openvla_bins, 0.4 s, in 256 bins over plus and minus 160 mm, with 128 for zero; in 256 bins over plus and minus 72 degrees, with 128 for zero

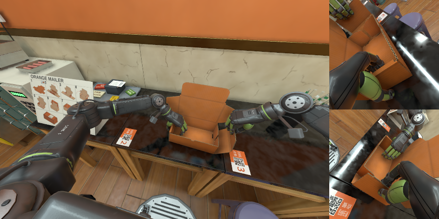R 309 101 498, 4 67 74, -96 -19 23, 0, tips 14 38 124, 21 49 125, 6 50 124, -13 50 122, -28 51 110. L 62 128 634, 2 72 69, -95 -20 24, 55, tips 15 -11 125, 21 -80 125, 4 -82 125, -13 -82 122, -28 -85 109. Base. Camera 549, 0 -72 -70

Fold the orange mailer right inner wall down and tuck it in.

108 119 129 124 137 119 0 127 115 136 129 137 133 128 130 130 127 131 129 128 129 129 127 128 128 128 128 128 154 128 128 128 128 126 128 128 128 128 128 128 128 128 128 128 128 128 128
